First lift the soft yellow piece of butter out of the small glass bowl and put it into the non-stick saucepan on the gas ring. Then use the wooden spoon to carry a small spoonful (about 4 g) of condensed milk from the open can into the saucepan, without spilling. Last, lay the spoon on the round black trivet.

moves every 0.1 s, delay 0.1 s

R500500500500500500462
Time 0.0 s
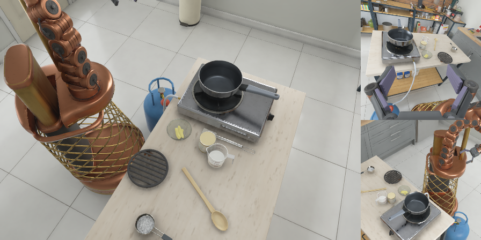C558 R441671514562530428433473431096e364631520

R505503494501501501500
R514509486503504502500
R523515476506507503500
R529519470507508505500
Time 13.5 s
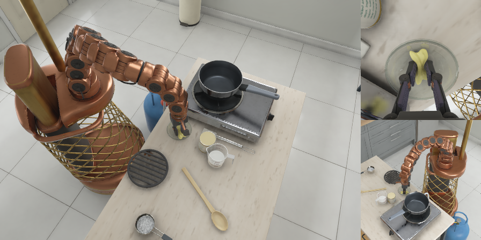C558 R498766404502600495407500464019e447671417

R500500500500500500496
hold
R500500500500500500492
R500500500500500500497
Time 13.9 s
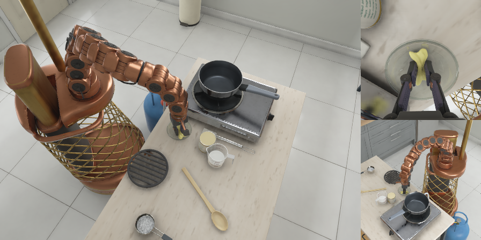C558 R498766404502600495407500464016e447671417

hold
hold
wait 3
R500497500
R500494500
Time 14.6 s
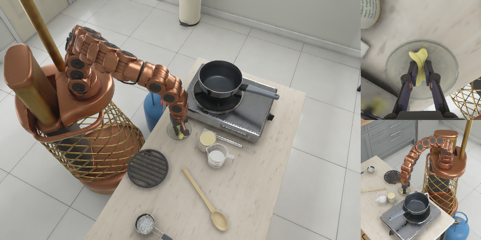C558 R498766404502600495407500464015e447671417

R500491501
R500488500
R500487500
R500488500
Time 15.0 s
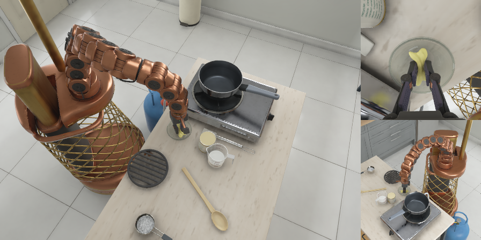C558 R497762404502600495407500464015e446669418

R500491500
R501493500
Re501494500
R500499500
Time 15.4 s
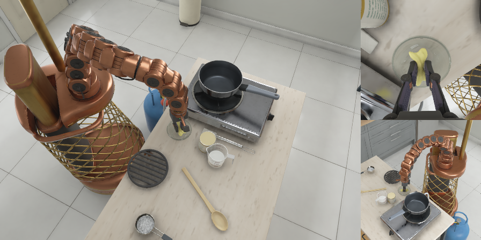C558 R498758404502600495407500464015e445667418

Re502496500
hold
hold
hold
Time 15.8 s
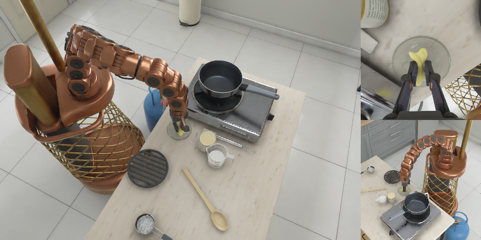C558 R497758404502600495407500464015e446666418

R501489501
R502477502
R505466505499498499500
R509460509498496499500
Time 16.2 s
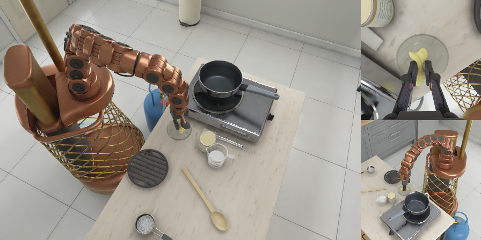C558 R498752405502600495407500464015e445663419

R513455515498494499500
R517454519498493499500
R518454520497492499500
R520454520497492498500
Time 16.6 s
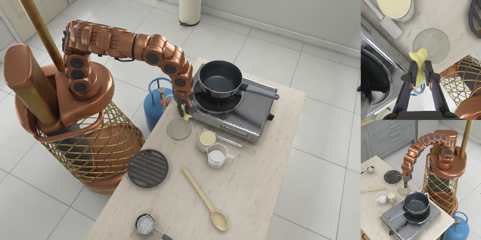C558 R504732411505600492410501455015e445653427

R520455521497492499500
R521457522497492499500
R524466526497492499500
R528475529497491498500
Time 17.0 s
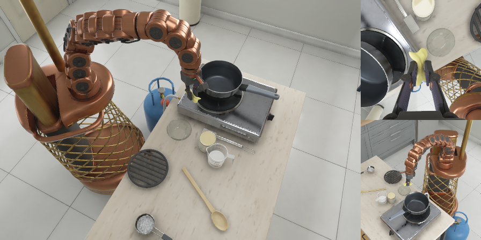C558 R512713420509599489416501445015e449645439

R533486535497491498500e524499535
R536496538496492498500
R538501539496492498500
R538503541497491497500
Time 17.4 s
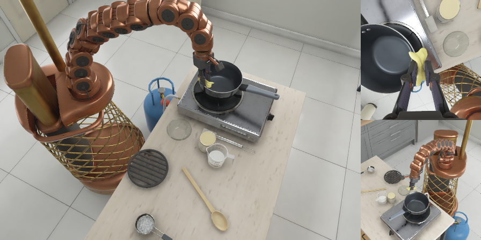C558 R527708434513598486424501435015e460645454

R537504539497492497500
R535507537497493498500
R528514530497494498500
R521523520498495498500
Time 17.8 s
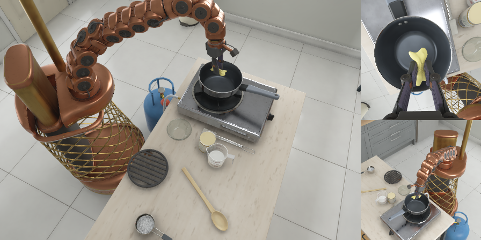C558 R542710451517597484432500427015e473654471

R511531511
R505538506500499499500e497505493
R500539501
R499537499
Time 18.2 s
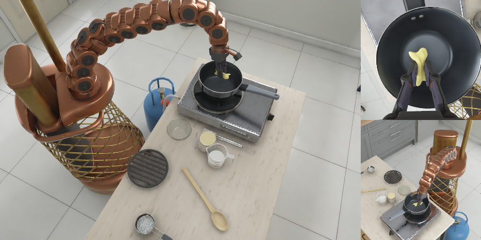C558 R546723455519597483434499425015e476660474

R499531500
R499524500
R499515499
R500509500500500500529
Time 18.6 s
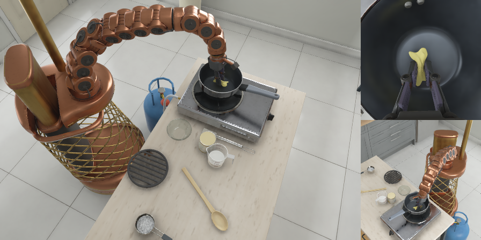C558 R546735455519597483434500425015e476663472

R500504500
hold
hold
hold
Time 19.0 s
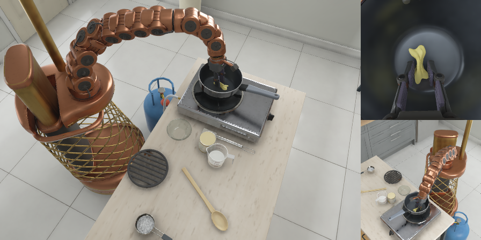C558 R546737455519597483434500425030e476664471

hold
hold
hold
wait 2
R500488500
